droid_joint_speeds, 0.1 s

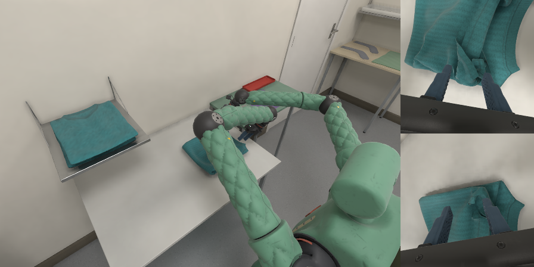R joints 94 56 -92 101 -82 57 -128, 863 -251 110, 34 45 -83, -6 -87 -50, 50. L joints 116 -7 -110 95 96 -95 86, 658 -232 110, 34 45 -83, -7 -86 -50, 50. Torso joints 461. Base. Camera 127 569 990, 56 -49 -67, -66 -75 0

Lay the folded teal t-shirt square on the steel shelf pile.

[0.16, -0.12, -0.06, -0.02, -0.19, 0.32, 0.13, 0.55, -0.01, 0.19, 0.14, 0.13, -0.02, 0.18, 0.11, 0.55, -0.001, 0.000, 0.000, 0.00]
